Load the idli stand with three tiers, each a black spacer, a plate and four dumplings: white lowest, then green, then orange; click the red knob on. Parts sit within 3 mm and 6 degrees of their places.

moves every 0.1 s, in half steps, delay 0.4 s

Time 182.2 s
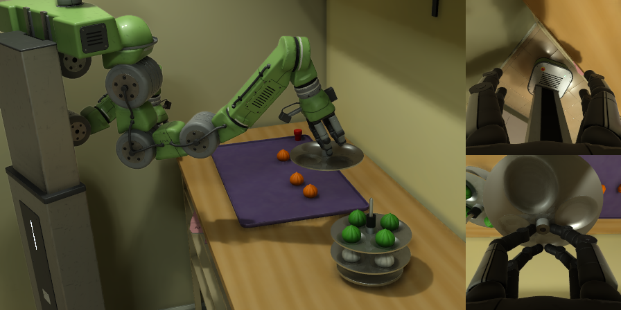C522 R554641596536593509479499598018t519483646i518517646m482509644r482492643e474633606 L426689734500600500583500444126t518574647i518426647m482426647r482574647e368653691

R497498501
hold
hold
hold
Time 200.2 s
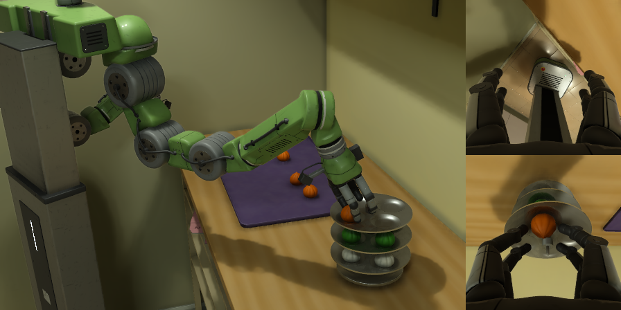C522 R559658547536593509476500597047t518468647i518532646m482531646r482469647e482638581 L426689734500600500583500444126t518574647i518426647m482426647r482574647e368654691

R493444523
R491442549t500497500i500503500m500503500r500497500
R487458580
R483480602t500498500r500497500
R482500615
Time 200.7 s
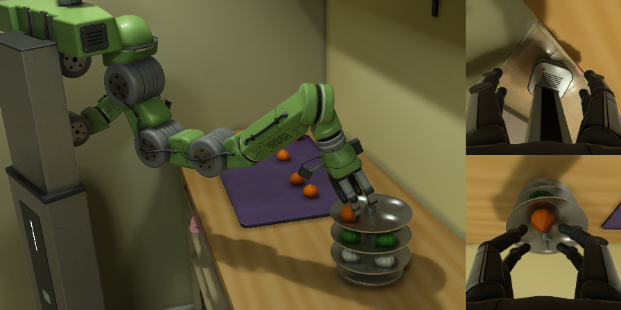C522 R559653548536593509476500597047t518468647i518532646m482531646r482469647e482635581 L426689734500600500583500444126t518574647i518426647m482426647r482574647e368654691

R481512617
R481518617
R481520617
R482520615
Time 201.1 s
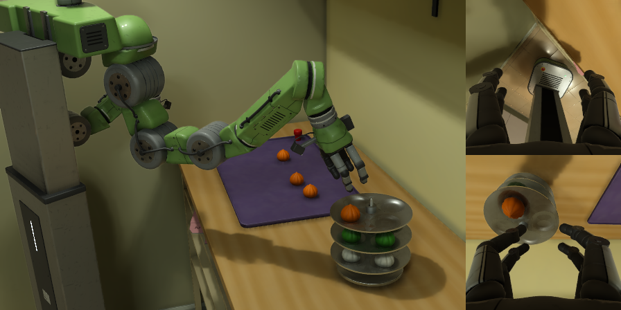C522 R556646565537592509476500597052t518466647i518534646m482534646r482466647e480634589 L426689735500600500583500444126t518574647i518426647m482426647r482574647e368654691

R481520617
R481520617
R481520617
R482518615
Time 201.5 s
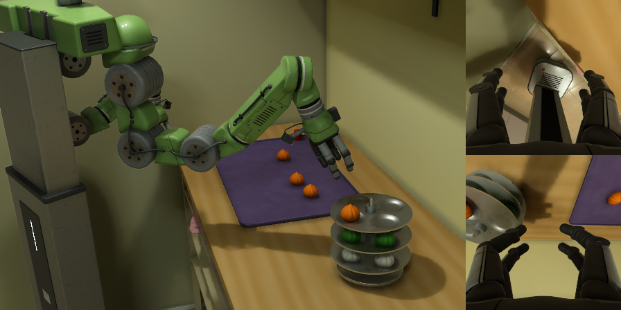C522 R553650589537592509476501597053t518466647i518534646m482534646r482466647e475640602 L426689734500600500583500444126t518574647i518426647m482426647r482574647e368654691

R480518614
R480518614
R480520614
R482518615
